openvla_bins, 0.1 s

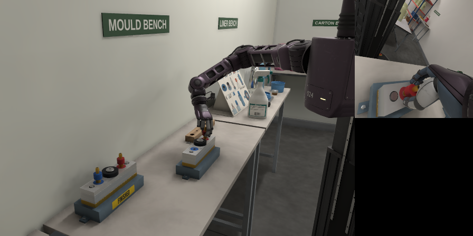R 116 59 1205, -4 95 30, 31 30 -90, 33, tips 13 16 105, 20 62 106, 5 62 105, -8 34 56, -18 33 50. Base. Camera 559, 0 -95 -32

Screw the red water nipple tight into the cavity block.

128 128 128 127 98 118 105 128 128 128 128 128 128 128 128 128 128 128 128 128 128 128 128 128 128
